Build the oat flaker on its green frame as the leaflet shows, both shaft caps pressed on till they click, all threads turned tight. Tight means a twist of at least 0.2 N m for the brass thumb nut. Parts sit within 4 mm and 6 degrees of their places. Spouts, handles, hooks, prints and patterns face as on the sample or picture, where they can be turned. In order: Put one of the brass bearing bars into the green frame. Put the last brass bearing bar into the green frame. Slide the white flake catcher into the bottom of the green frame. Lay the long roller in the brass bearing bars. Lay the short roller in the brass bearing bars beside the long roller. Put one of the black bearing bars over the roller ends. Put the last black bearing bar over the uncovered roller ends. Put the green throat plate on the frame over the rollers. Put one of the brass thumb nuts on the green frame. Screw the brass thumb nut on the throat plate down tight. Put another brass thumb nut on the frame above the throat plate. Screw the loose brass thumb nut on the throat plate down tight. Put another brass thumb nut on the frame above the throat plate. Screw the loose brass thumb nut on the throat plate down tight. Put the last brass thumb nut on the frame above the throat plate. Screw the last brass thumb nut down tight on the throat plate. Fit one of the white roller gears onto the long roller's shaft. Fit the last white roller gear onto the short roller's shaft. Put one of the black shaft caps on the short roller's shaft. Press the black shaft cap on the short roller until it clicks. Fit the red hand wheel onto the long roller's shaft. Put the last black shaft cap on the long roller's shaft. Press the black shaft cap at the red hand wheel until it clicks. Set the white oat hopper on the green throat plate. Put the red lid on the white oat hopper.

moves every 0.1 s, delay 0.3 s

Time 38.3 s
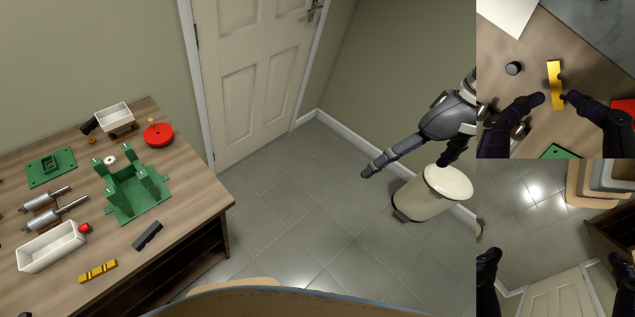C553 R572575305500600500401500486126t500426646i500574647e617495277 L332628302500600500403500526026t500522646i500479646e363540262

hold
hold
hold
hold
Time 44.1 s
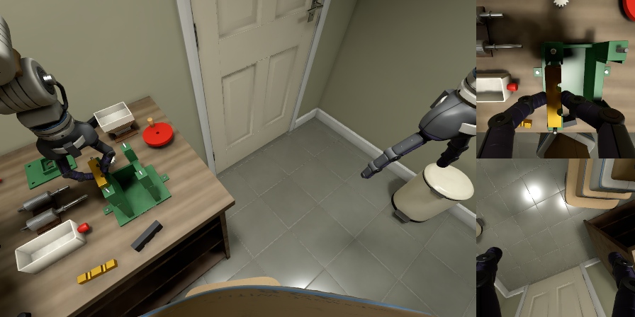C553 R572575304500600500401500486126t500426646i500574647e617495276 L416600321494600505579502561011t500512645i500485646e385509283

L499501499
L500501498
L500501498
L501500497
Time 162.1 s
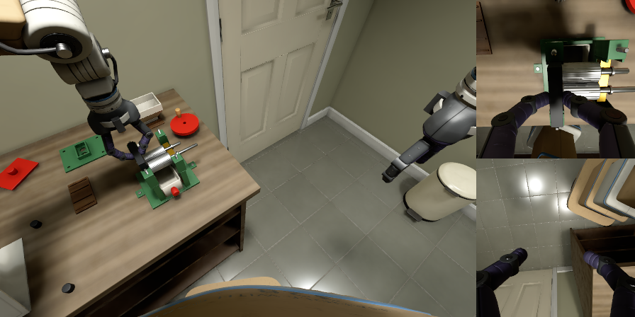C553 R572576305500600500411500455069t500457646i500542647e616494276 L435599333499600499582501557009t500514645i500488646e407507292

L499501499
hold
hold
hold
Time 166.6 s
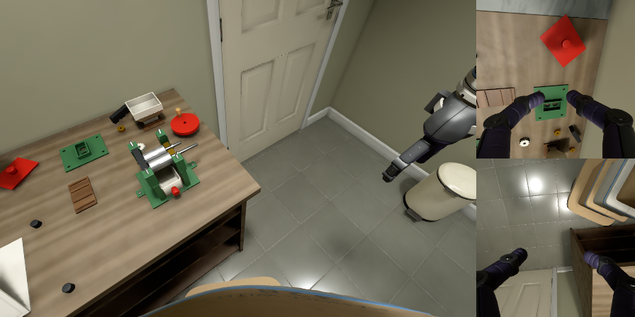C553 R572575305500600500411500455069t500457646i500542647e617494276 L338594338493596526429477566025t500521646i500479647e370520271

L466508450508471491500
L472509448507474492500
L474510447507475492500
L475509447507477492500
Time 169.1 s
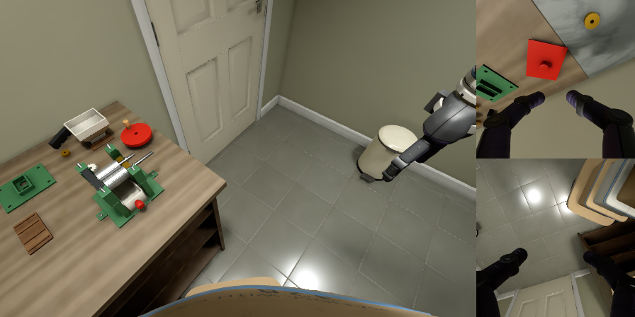C553 R572575305500600500411500455069t500457646i500542647e617494277 L299604290489590542403500474025t500521646i500479647e353532232

B499501488
B499503476
B498505459
B498506445
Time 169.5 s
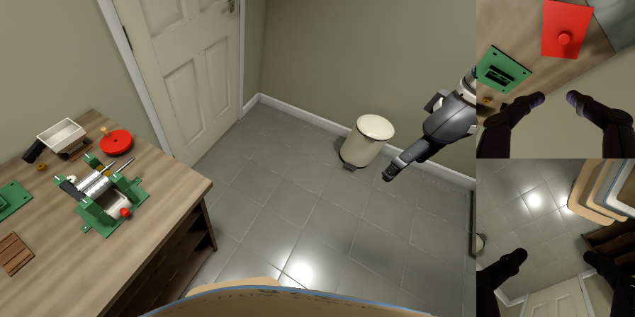C553 R572575305500600500411500455069t500457646i500542647e617494277 L299604290489590542403500474025t500521646i500479647e353532232

B497507436
B497507432
B497507435
B498506442
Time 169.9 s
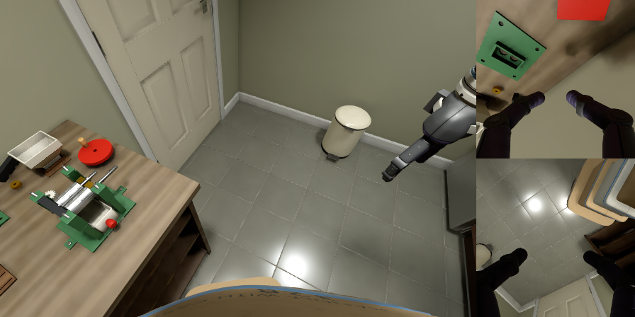C553 R572575305500600500411500455069t500457646i500542647e617494277 L299604290489590542403500474025t500521646i500479647e353532232

B498505453
B498503469
B499501486
hold
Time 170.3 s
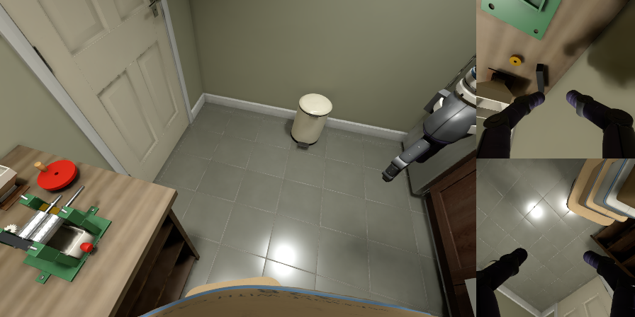C553 R572575305500600500411500455069t500457646i500542647e616494279 L299604290489590542403500474025t500521646i500479647e353532230

hold
hold
hold
hold
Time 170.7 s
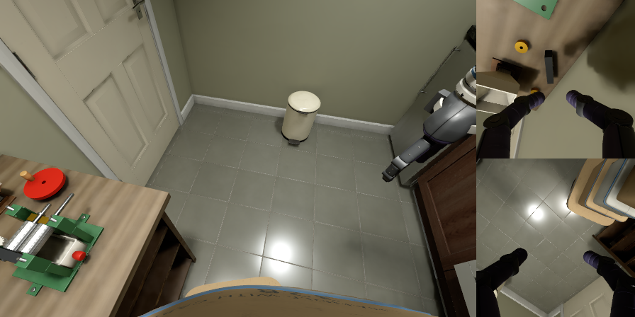C553 R572575305500600500411500455069t500457646i500542647e617494277 L299604290489590542403500474025t500521646i500479647e353532232

hold
L502506501
L503516504
L503527508
L503533510
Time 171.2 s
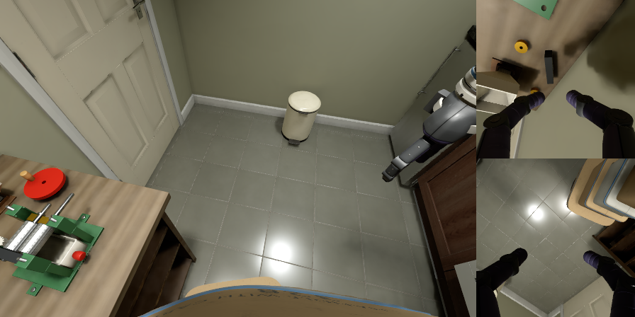C553 R572575305500600500411500455069t500457646i500542647e617494277 L299604290489590542403500474025t500521646i500479647e353532232

L504536510500501500500
L504537510
L503531509
L501522507
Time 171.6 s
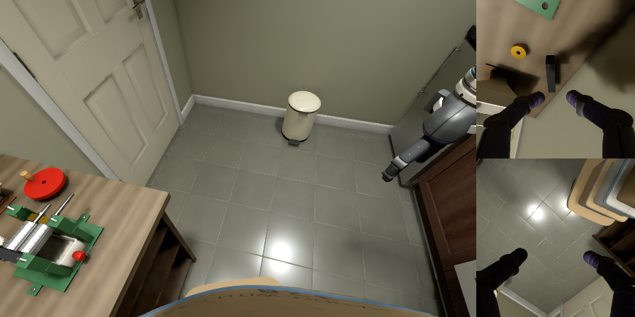C553 R572575305500600500411500455069t500457646i500542647e617494277 L299614293489590542403500474025t500521646i500479647e353535235

L500515506
L500511505
L501505503
hold
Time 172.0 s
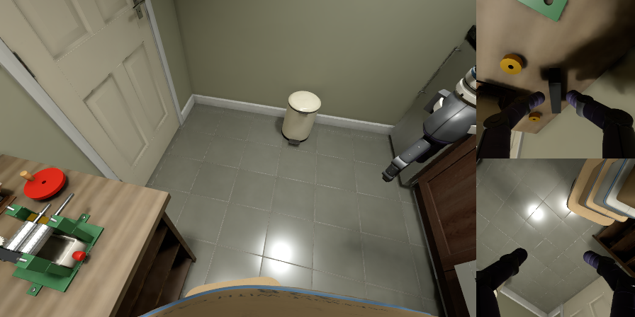C553 R572575305500600500411500455069t500457646i500542647e617494277 L300628297490590542403500475025t500521646i500479647e355542242

L501498499
hold
hold
hold
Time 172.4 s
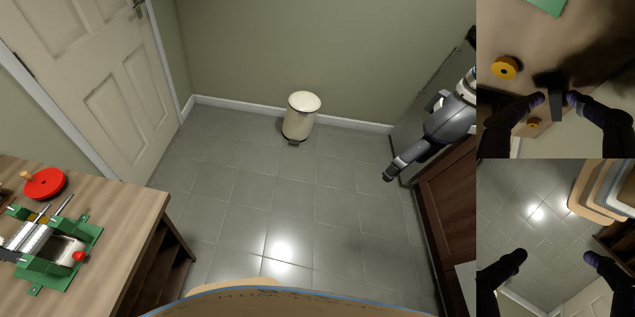C553 R572575305500600500411500455069t500457646i500542647e617494277 L300632299489590542403500475025t500521646i500479647e356545246

hold
L503497499
hold
L503497499
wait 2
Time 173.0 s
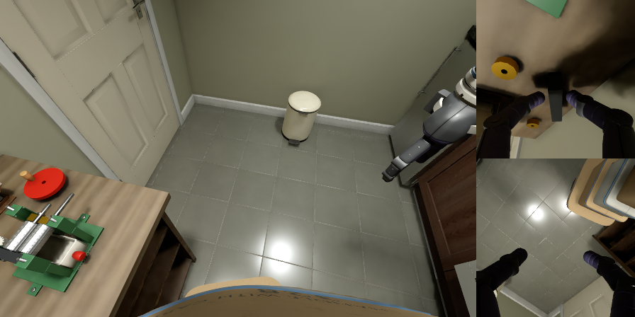C553 R572575305500600500411500455069t500457646i500542647e617494277 L300632299489590542403500475025t500521646i500479647e356545245

hold
Lt500495500i500505500
hold
Lt500495500i500505500
Lt500495500i500505500
Lt500495500i500505500
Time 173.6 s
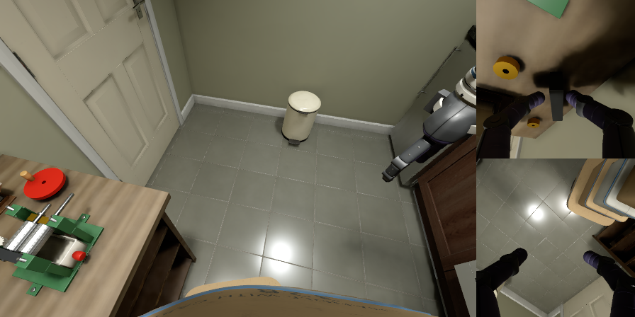C553 R572575305500600500411500455069t500457646i500542647e617494277 L300631299489590542403500475024t500520646i500480647e356544245

Lt500497500i500502500
Lt500490495i500516493
Lt500479489i500532482
Lt500470482i500543470
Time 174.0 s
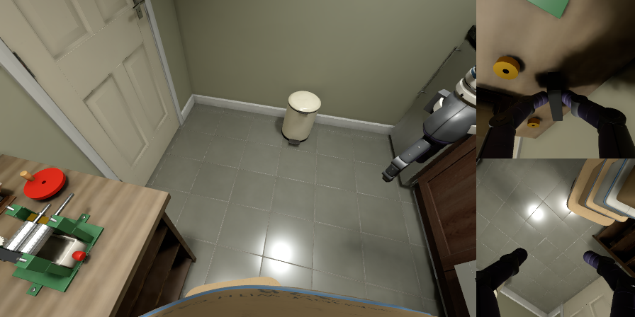C553 R572575305500600500411500455069t500457646i500542647e617494277 L300631299489590542403500475013t500514647i500485647e356544245

Lt500472483
L501493499t500471483i500542471
L501483499t500472483
L503471499500499500500
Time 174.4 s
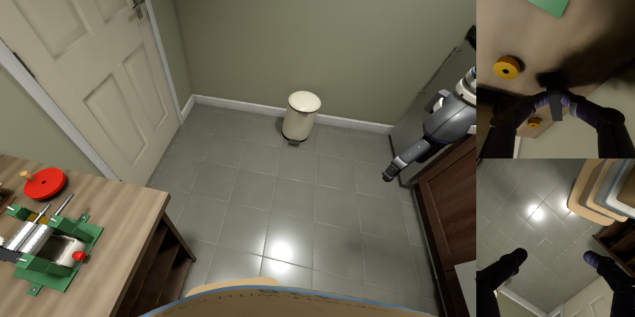C553 R572575305500600500411500455069t500457646i500542647e617494277 L300632299489590542403500475009t500512645i500487646e356544245

L507458500500498500500
L511449501500497500500
L514442502499495500500
L515439502499494499500
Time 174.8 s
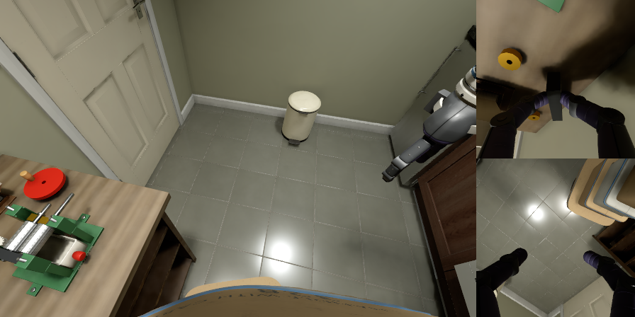C553 R572575305500600500411500455069t500457646i500542647e617494277 L301626299489590542403500474009t500512645i500486646e355540242

L515439503499494499500
L521442505499494499500
L531449508499494499500
L541459510499493500500
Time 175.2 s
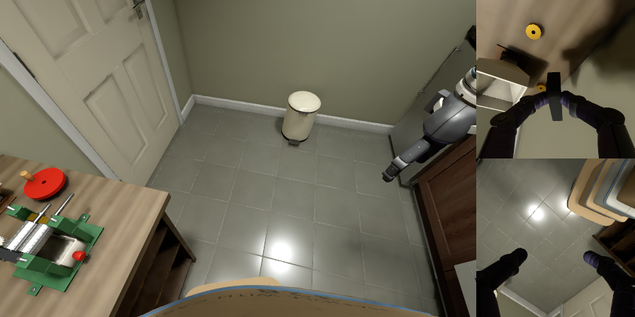C553 R572575305500600500411500455069t500457646i500542647e617494277 L305604300486590541405500468009t500512645i500486646e353531233

L548475512499493500500e501494498
Re499498501 L553491513499494499500e501492500
L555507514500494499500e502493503
L552519513500494499500
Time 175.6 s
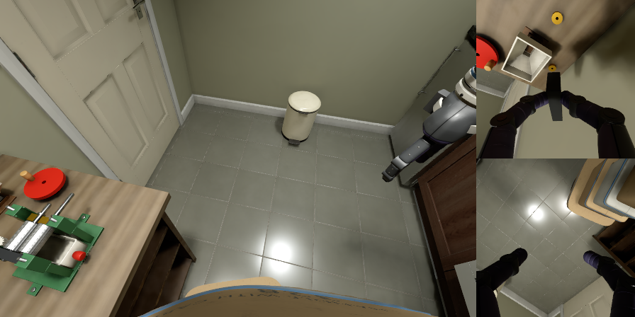C553 R572575305500600500411500455069t500457646i500542647e617494277 L319582303482591538409499458009t500512645i500486646e353527230

L544528510500496499500
L534531508500497498500
L523526505500498498500
L514517502500499499500
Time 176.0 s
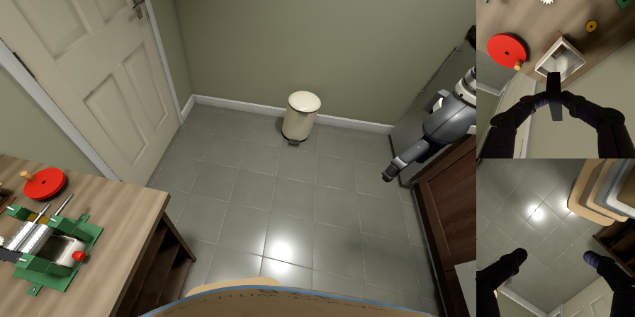C553 R572575305500600500411500455069t500457646i500542647e616494277 L337585308478591536413499451009t500512645i500486646e353526231

L507508500
hold
hold
hold
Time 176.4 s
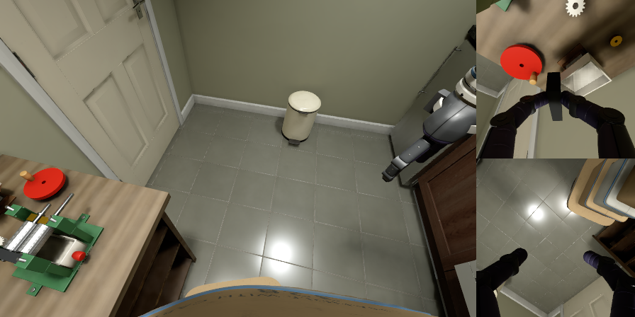C553 R572575305500600500411500455069t500457646i500542647e617494276 L348596311478591535414499448009t500512645i500486646e353526235

B500500506
B499499520
B498497537
B497496553
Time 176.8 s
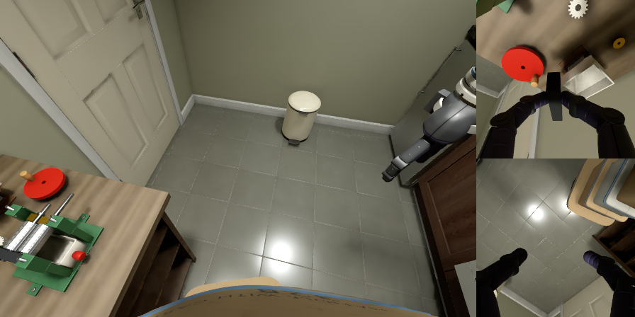C553 R572575305500600500411500455069t500457646i500542647e616494277 L348597311479591535414500449009t500512645i500486646e353526235

B497496563
B496496568
B496496567
B497496557
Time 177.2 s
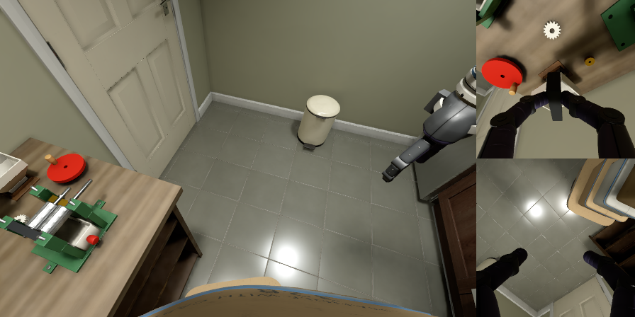C553 R572575305500600500411500455069t500457646i500542647e617494274 L348597311479591535414500449009t500512645i500486646e353526238

B498497546
B499498529
hold
hold
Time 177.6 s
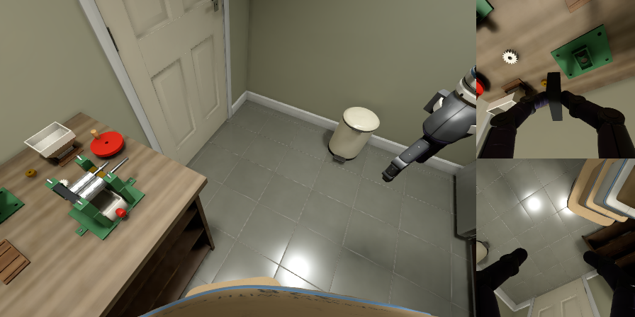C553 R572575305500600500411500455069t500457646i500542647e617494277 L348597311479591536414500449009t500512645i500486646e353526235

hold
hold
L510494501500499500500
L521490504500498500500
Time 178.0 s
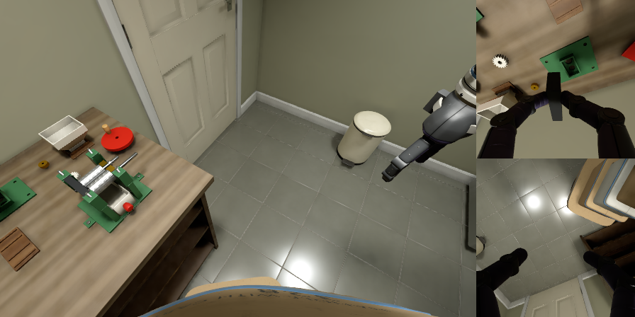C553 R572575305500600500411500455069t500457646i500542647e616494277 L348597311479591535414500449009t500512645i500486646e353526235

L535485508500496500500
L545483511500494500500
L553483513500492500500e517470545
L558486514500490500500e527459552
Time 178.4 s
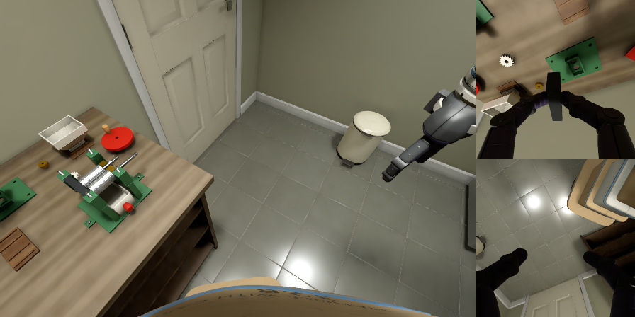C553 R572575305500600500411500455069t500457646i500542647e617494277 L353595312478591535415500447009t500512645i500486646e354525237

L559488514500488500500e537457556
L558491514500488500500e547460555
L560495515500488500500t500473484i500543470e556465554
L559497515500488500500e561473548
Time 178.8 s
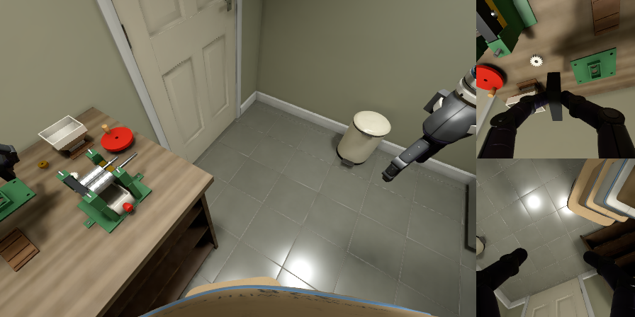C553 R572575305500600500411500455069t500457646i500542647e616494276 L375589318473591532422499437009t500512645i500486646e361513254

L561498515501488500500e565480543
L559500514501489500500e565486535
L550506512501492500500e555497528
L537513508501494500500e540508522
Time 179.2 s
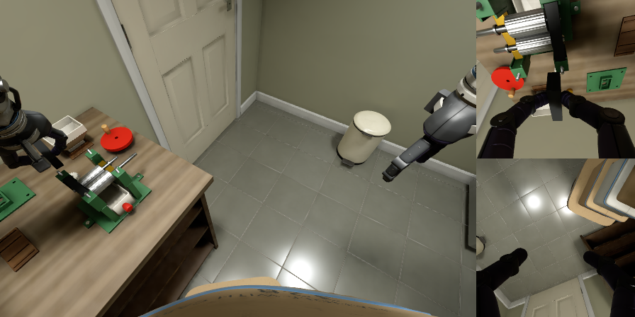C553 R572575305500600500411500455069t500457646i500542647e616494276 L402587324466590527436499423009t500512645i500486646e390496279

L519517504
L505517501501498499500
L499511499
hold
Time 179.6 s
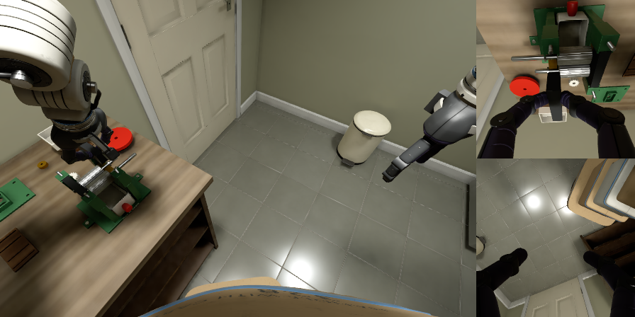C553 R571575305500600500410500455069t500457646i500542647e616494276 L418592328463590524444499417009t500512645i500486646e408498288

hold
hold
hold
hold
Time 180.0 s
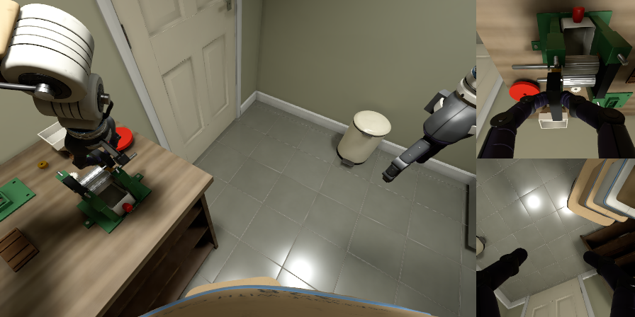C553 R572575305500600500411500455069t500457646i500542647e616494276 L419595328464590524445500417009t500512645i500486646e408500289

L498499498
L496499498
L496499498
hold
hold
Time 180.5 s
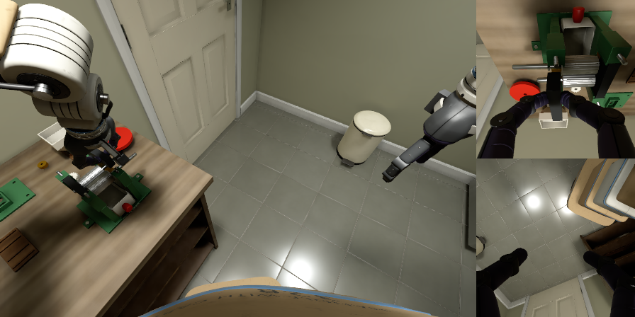C553 R572575305500600500411500455069t500457646i500542647e616494276 L418595328464590524445500417009t500512645i500486646e408500289

L500501498501501500500
L500503497502503501500
L500504496503503501500
L500503496503502501500
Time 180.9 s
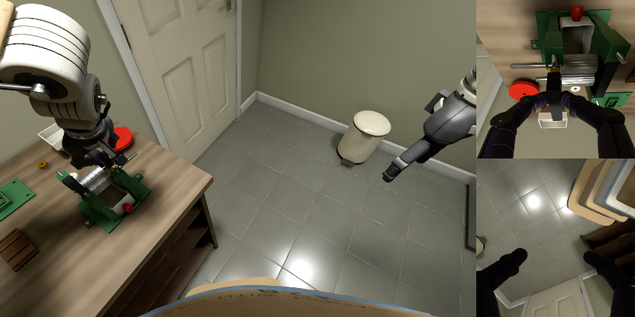C553 R572575305500600500411500455069t500457646i500542647e616494276 L418596328464590525444501417009t500512645i500486646e407500289

hold
L499500499
hold
hold
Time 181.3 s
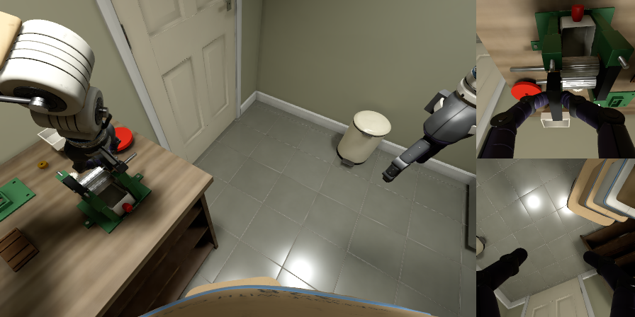C553 R572575305500600500411500455069t500457646i500542647e616494276 L418597327463588529442503419009t500512645i500486646e407501290

L499500499500501499500
L499502499
L498503499
L499502499
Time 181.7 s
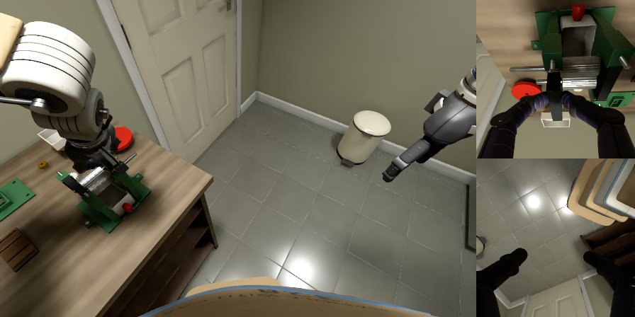C553 R572575305500600500411500455069t500457646i500542647e616494276 L418597328464589529441503419009t500512645i500486646e407501290

hold
L500500498
L500500498
L500500498
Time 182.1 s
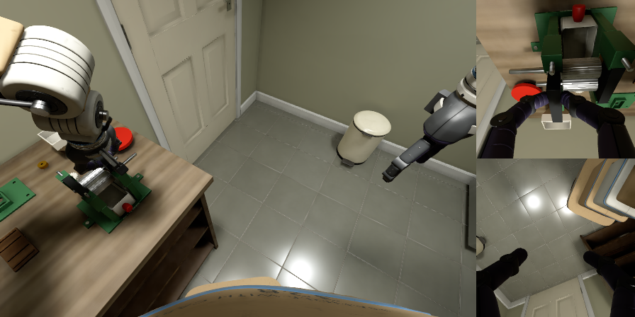C553 R572575305500600500411500455069t500457646i500542647e616494276 L418599328464589529441503419009t500512645i500486646e407502290

L500500498
L500501498
hold
L499501499
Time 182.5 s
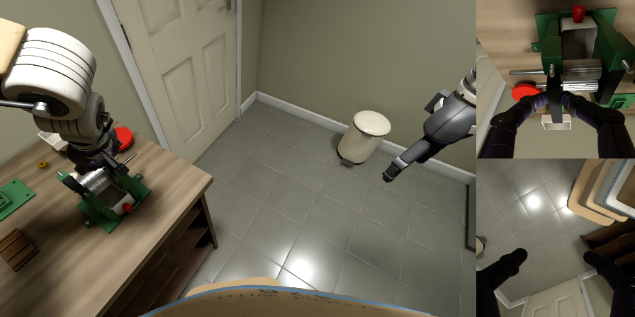C553 R572575305500600500411500455069t500457646i500542647e616494276 L418599327464589529441503419009t500512645i500486646e407502290

hold
hold
hold
L499494499
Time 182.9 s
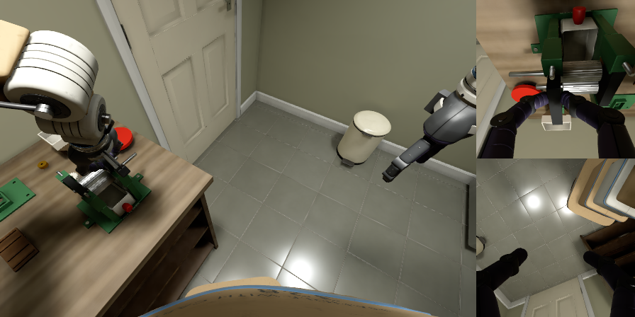C553 R572575305500600500411500455069t500457646i500542647e616494276 L418600327464589529441503419009t500512645i500486646e407503291

L499490499
L499491498
L499496498
hold
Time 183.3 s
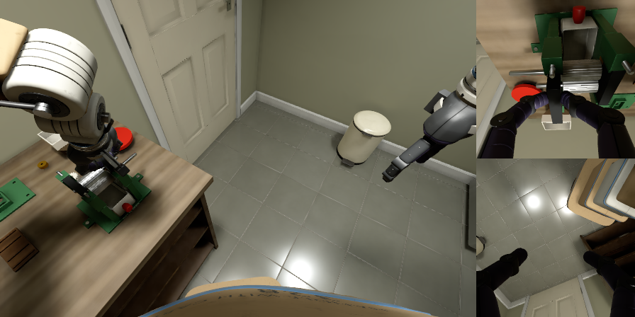C553 R572575305500600500411500455069t500457646i500542647e616494276 L418599328464589529441503419009t500512645i500486646e407502290

hold
L499500499
L498501499
L498502499
L499502499
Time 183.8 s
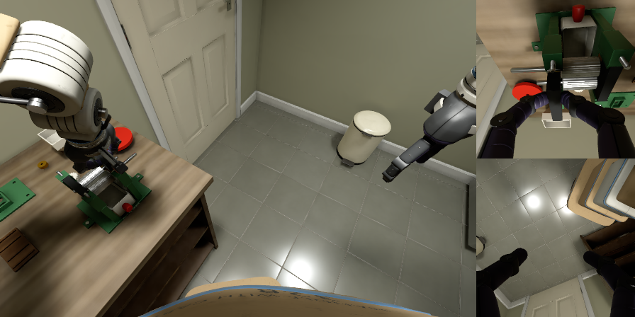C553 R572575305500600500411500455069t500457646i500542647e616494276 L418597327464589529441503419009t500512645i500486646e407501290

hold
L500500498
L500500498
L501500498
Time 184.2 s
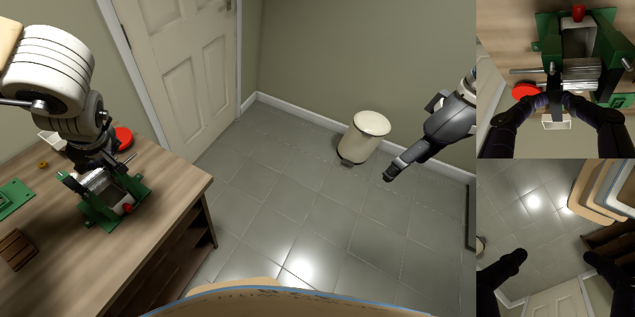C553 R572575305500600500411500455069t500457646i500542647e616494276 L418599328464589529441503419009t500512645i500486646e407502290

L500500498
L500500498
L499501499t500473485i500543469
L498502499
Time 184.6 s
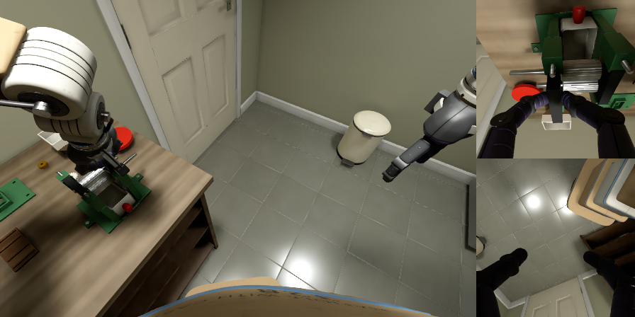C553 R572575305500600500411500455069t500457646i500542647e616494276 L418599327464589529441503419009t500512645i500486646e407502290

hold
hold
hold
L499507499
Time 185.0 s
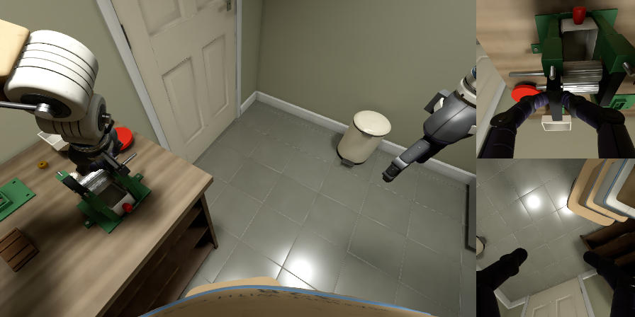C553 R572575305500600500411500455069t500457646i500542647e616494276 L418600327464589529441503419009t500512645i500487646e407503291

L499514499
L499514499
L499510499e505507504
hold
L499501498
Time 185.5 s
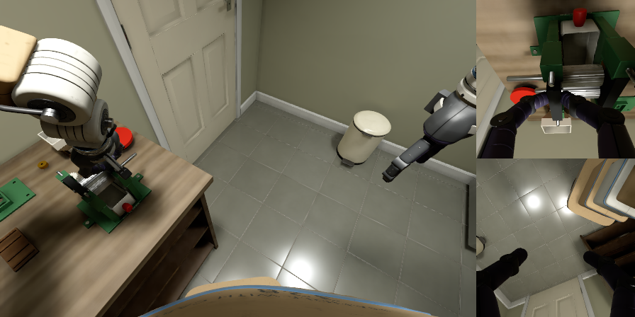C553 R572575305500600500411500455069t500457646i500542647e616494276 L418603328464589529441503419009t500512645i500487646e407505292

hold
hold
Lt500486494i500525488
Lt500501500i500501500
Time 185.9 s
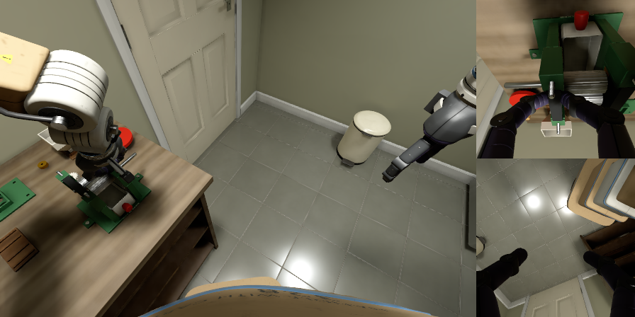C553 R571575305500600500411500455069t500457646i500542647e616494276 L418605328464589529441503419009t500512645i500486646e408506293

Lt500502500i500498500
Lt500504500i500497500
hold
hold
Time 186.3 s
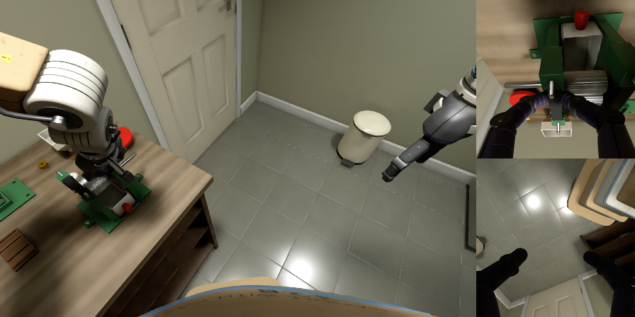C553 R571575305500600500411500455069t500457646i500542647e616494276 L418605328464589529441503419011t500513645i500485647e408506293

Lt500503501
Lt500504502
hold
Lt500504502
Lt500505502
L500495498t500518502i500488500
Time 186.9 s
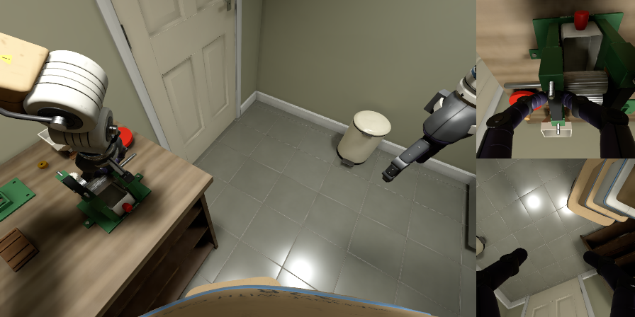C553 R571575305500600500411500455069t500457646i500542647e616494276 L418606328464589529441503419015t500514644i500483647e408506292

L501486497t500524502i500487500
L494476496t500518501i500488500
L482469494500499499500t500504500
L467469493499499498500t500497500
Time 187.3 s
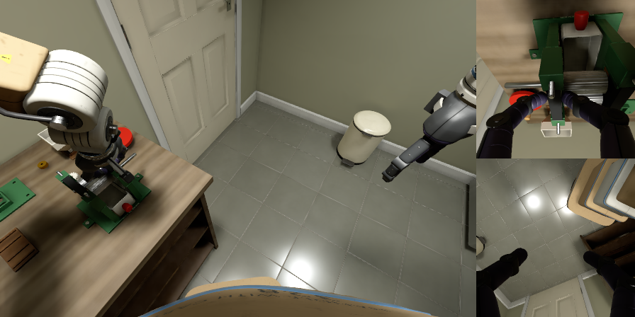C553 R571575305500600500411500455069t500457646i500542647e616494276 L418605327464589529441503419022t500519646i500481647e408506292

L453474493498499497500e457485470
L444485492497499497500e453493468
L441497492497500497500e453506470
L444510493497500497500e454522475
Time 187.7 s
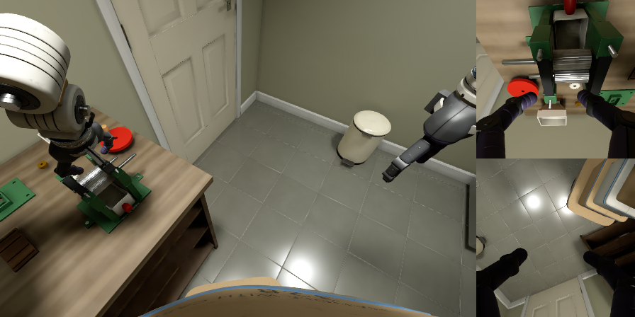C553 R571575305500600500411500455069t500457646i500542647e616494276 L409593326466590528442503419047t500533646i500469647e394497282

L446519494497499497500e458533478
L446525493497499497500e463536478
L447526493497499497500e470535479
L447527492497499497500e474535479
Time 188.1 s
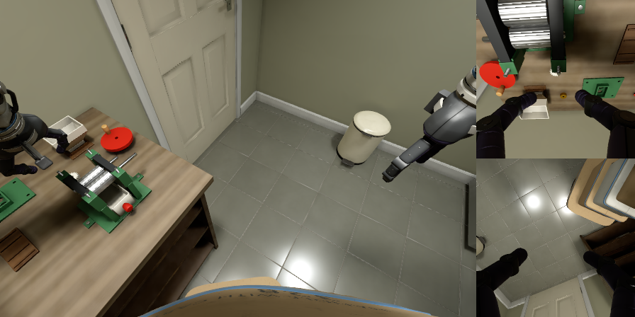C553 R572575305500600500411500455069t500457646i500542647e616494276 L389593324470592525442503419047t500532646i500469647e379500273

L447526493497499497500e480533482
L448525494498500498500e487529488
L448526493498500498500e491526491
L452525494498499498500e496521497
